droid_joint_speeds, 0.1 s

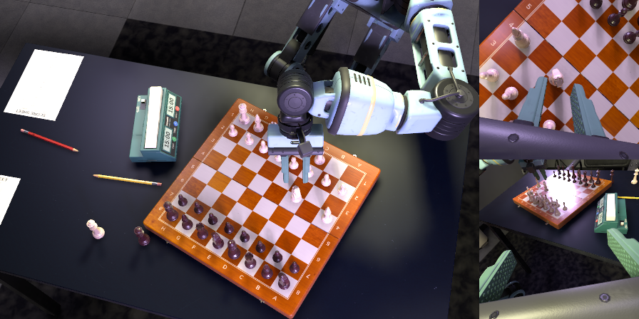R joints 43 64 49 143 -58 75 0, 339 -262 265, 49 78 -39, 85 -52 1, 110. L joints 129 47 -78 103 -110 104 89, 598 292 109, 32 25 -91, 62 -79 -1, 30. Torso joints 228. Base. Camera 1041 638 1232, -31 -37 -88, -65 76 -8

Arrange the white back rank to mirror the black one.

[0.00, 0.00, 0.01, 0.01, 0.00, 0.00, 0.01, 0.00, -0.03, 0.00, -0.01, -0.11, -0.04, -0.02, 0.02, 0.73, 0.000, 0.000, 0.000, 0.00]
